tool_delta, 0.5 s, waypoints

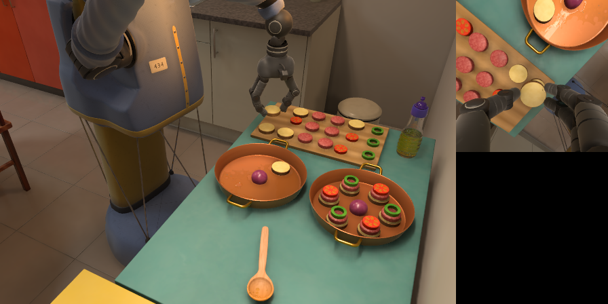R 141 621 1099, 0 100 0, -99 1 -15, 44, tips 0 -34 177, 15 33 178, -15 34 178. Base. Camera 729, 0 59 81, 100 0 0

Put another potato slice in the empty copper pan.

R637576522500501495485t500506498i500495499m500495499 B500500500
